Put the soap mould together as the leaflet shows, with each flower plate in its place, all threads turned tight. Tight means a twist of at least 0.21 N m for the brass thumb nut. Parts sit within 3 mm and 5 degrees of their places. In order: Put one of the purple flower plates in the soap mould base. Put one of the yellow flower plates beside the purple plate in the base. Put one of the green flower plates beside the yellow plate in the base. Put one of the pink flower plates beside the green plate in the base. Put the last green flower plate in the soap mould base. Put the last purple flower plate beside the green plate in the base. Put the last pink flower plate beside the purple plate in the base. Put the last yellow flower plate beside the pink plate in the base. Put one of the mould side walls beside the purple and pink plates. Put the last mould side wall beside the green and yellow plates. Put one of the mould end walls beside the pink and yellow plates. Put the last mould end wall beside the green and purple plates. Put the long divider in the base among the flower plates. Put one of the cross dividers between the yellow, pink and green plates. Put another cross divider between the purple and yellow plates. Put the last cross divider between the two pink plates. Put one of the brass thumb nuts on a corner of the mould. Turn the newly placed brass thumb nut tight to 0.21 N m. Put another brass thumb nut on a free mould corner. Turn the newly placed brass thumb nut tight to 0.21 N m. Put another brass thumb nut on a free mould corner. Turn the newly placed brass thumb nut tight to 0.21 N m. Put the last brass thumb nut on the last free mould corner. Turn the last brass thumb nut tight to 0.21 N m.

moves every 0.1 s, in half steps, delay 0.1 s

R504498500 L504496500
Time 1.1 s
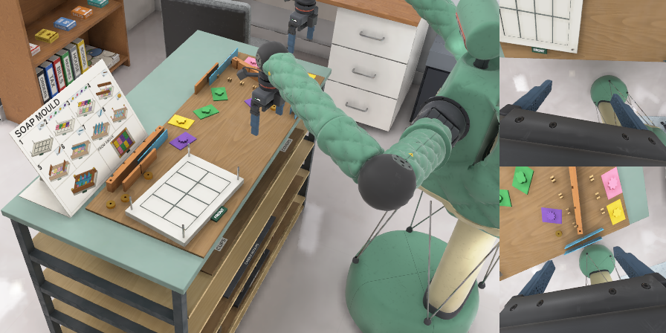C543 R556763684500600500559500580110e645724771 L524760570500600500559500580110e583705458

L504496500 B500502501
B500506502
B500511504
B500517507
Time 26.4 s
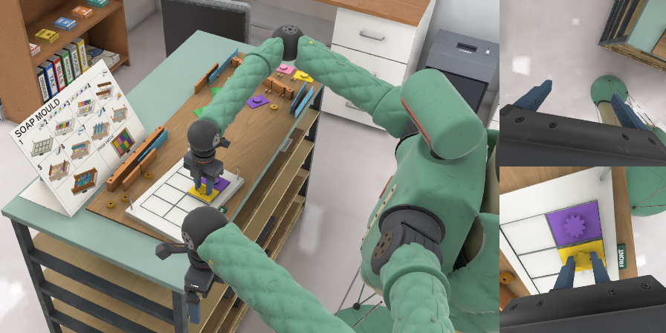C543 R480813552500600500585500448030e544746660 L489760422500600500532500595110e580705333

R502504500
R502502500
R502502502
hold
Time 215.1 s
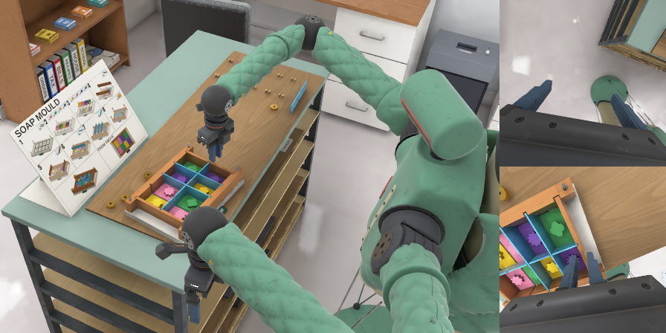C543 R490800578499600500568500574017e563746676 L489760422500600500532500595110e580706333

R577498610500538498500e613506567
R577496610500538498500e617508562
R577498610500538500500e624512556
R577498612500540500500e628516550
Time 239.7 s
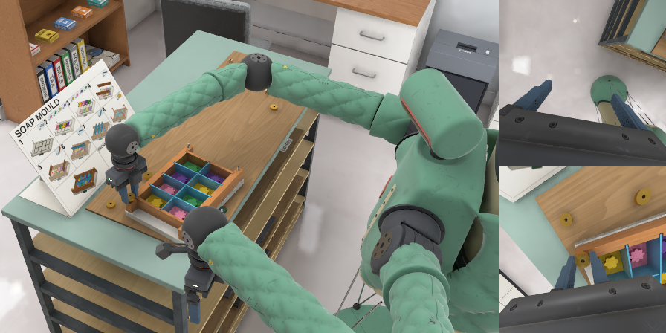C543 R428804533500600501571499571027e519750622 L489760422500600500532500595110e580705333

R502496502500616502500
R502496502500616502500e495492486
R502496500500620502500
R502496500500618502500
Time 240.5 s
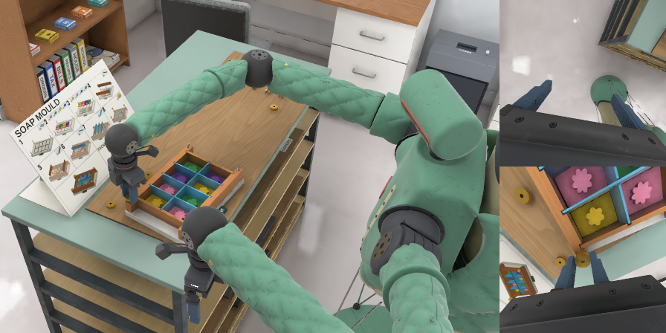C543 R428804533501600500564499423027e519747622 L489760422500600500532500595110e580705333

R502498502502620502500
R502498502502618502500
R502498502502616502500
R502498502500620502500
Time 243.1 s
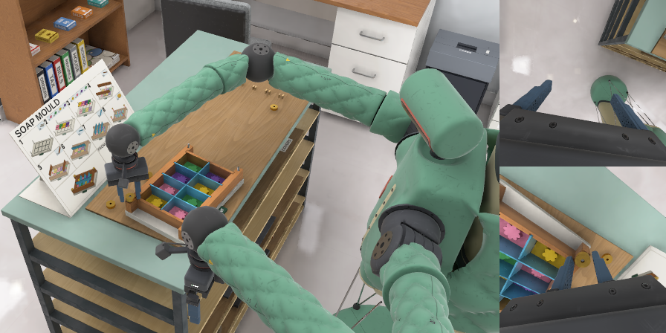C543 R428804533500600500409500458035e520741621 L489760422500600500532500595110e580705333

R502496502500388500500
R504496502500386500500
R504496502500386500500
R504498500500386500500e493514488
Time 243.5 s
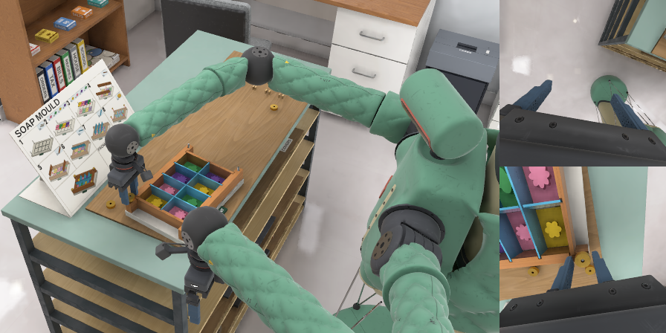C543 R428804533500600500467500406035e520744622 L489760422500600500532500595110e580705333

R502498500500388500500
R502496500500386500500
R502496500500386500500
R502496502500386500500
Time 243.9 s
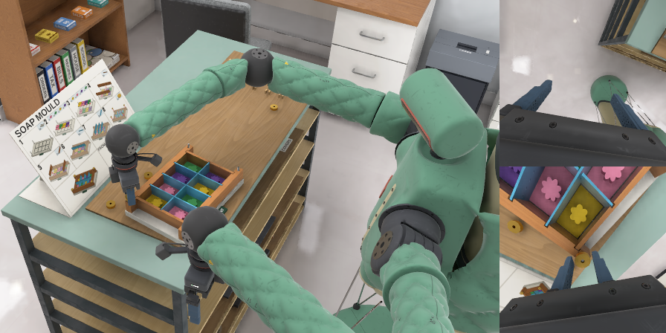C543 R428804533500600500545500411035e519746622 L489760422500600500532500595110e580705333

R502496502500388500500
R504496502500388500500
R504498500500386500500
R504498500500384500500
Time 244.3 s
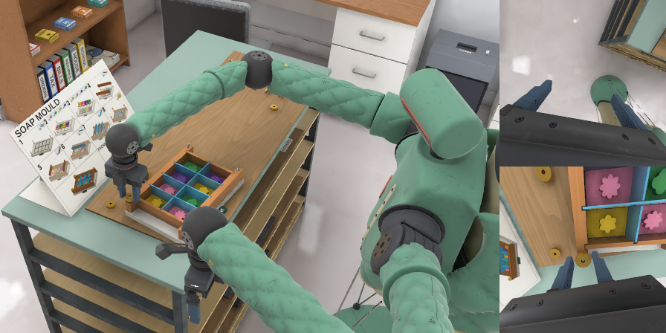C543 R428804533500600500596500470035e519748622 L489760422500600500532500595110e580705333

R502498500500388500500
R502496502500388500500
R502496502500388500500
R502496502500388500500
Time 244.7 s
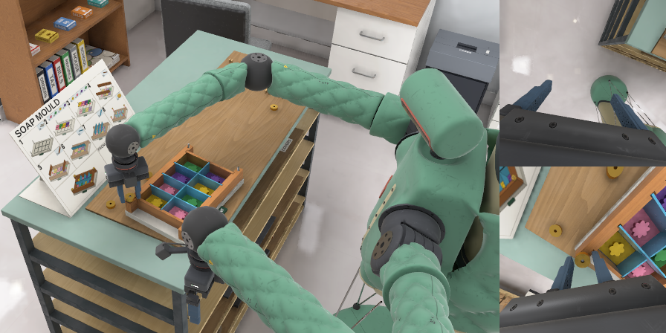C543 R428804533500600500587500550035e519750622 L489760422500600500532500595110e580705333

R502496500500388500500
R504496500500388500500
R504498500502386500500
R502498502502396500500
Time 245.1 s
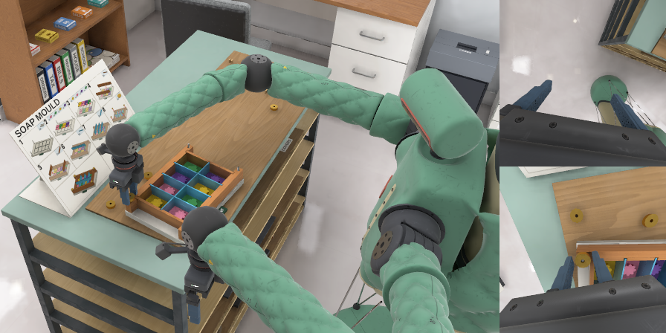C543 R428804533500600500524500597035e519752622 L489760422500600500532500595110e580705333

R502496500500410500465
R502496502500432500500
R504498502500454500500
R504498502500472500500
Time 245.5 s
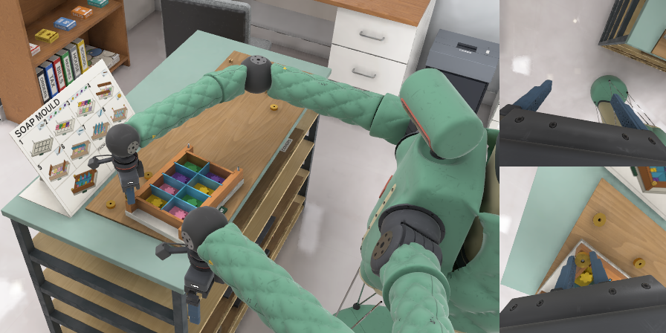C543 R428804533500600500461500592026e519752622 L489760422500600500532500595110e580705333

hold
hold
R504498502500508500500
R504498502500546500500
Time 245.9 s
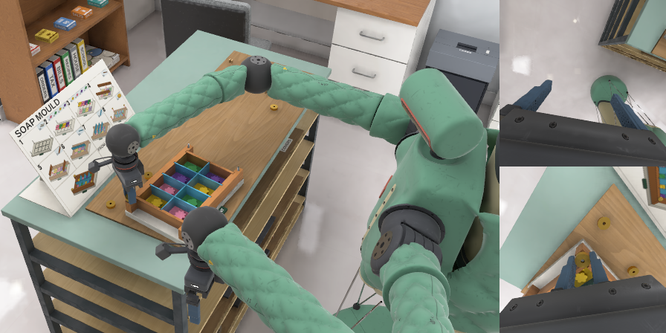C543 R428804533500600500449500586026e519753622 L489760422500600500532500595110e580705333

R502498502500588500500e493496484
R502498500500610500500
R502498502500612500500
R502498502500612500500
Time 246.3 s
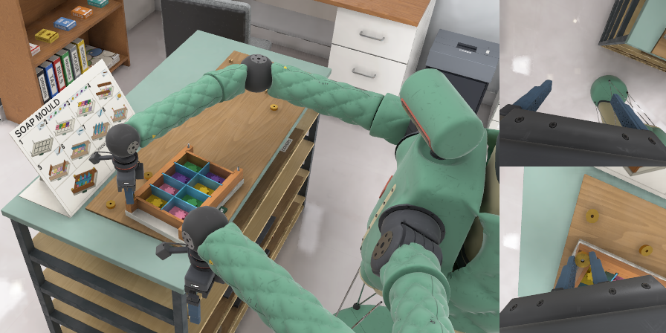C543 R429804533500600500498500600025e519751622 L490760422500600500532500595110e580705333

R502498502500614500500
R502498502500614500500
R502498502500612500500
R502498502500612502500
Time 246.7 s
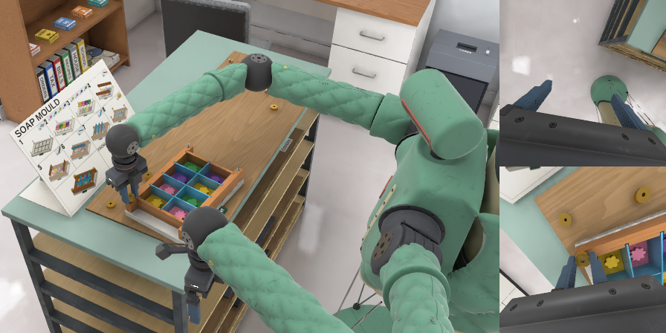C543 R429804533500600500571500570025e519750622 L489760422500600500532500595110e580705333

R502498502500614502500
R502498502500614500500e497494488
R502498502500614502500
R502498502500612502500
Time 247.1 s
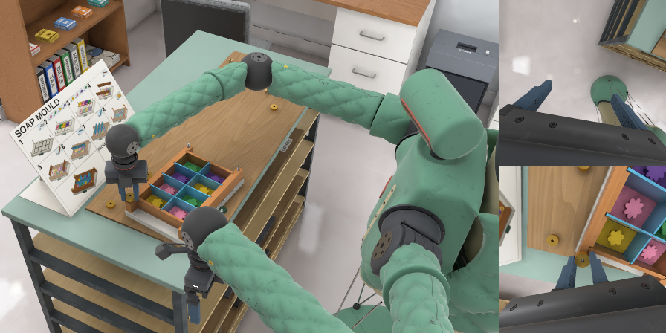C543 R428804533500600500600500497025e519749622 L489760422500600500532500595110e580705333

R502498502500616502500
R504498502500612502500
R504498502500614502500
R504498502500612502500
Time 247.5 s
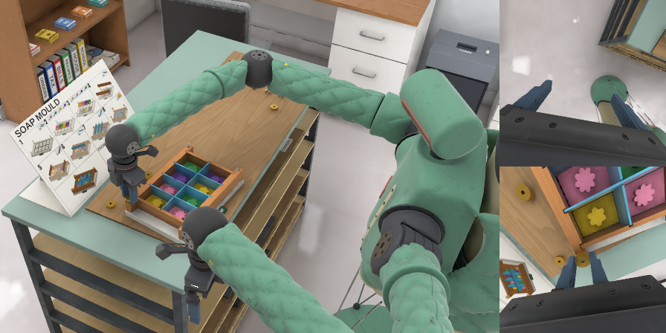C543 R428804533500600500567500426025e519747622 L489760422500600500532500595110e580705333

R504498502500614500500
R504498502500612500500
R504498502500614500500e495492486
R504498502500614500500
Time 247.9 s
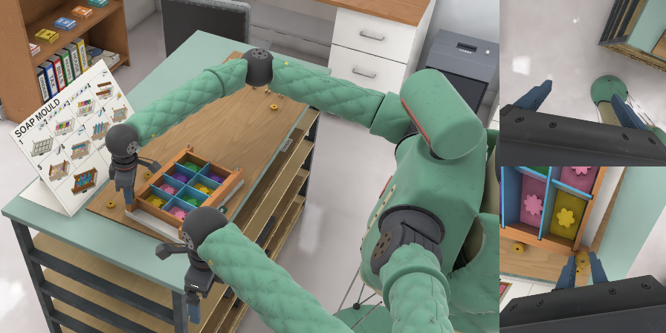C543 R428804533500600500493500400025e520745622 L489760422500600500532500595110e580705333

R504498502500614500500
R504498500500614500500
R504498500500612500500
R504498500500612502500
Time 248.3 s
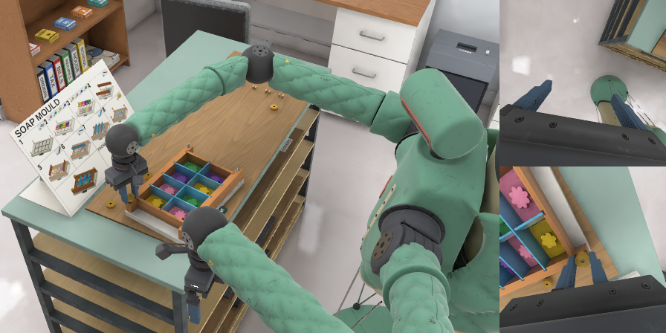C543 R428804533500600500423500437025e520742621 L489760422500600500532500595110e580705333

R504498500500614502500
R504498502500604500500
R502498500500592500510
R502498500500568500500e495496484
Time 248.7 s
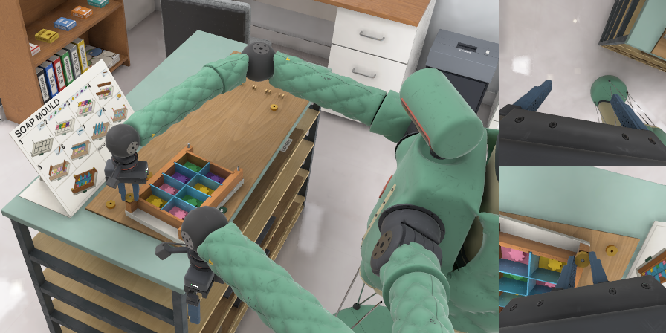C543 R428804533500600500401500510025e520740621 L489760422500600500532500595110e580705333

R502498500500548502500
R502498500500526502500
hold
R502498502500502500500
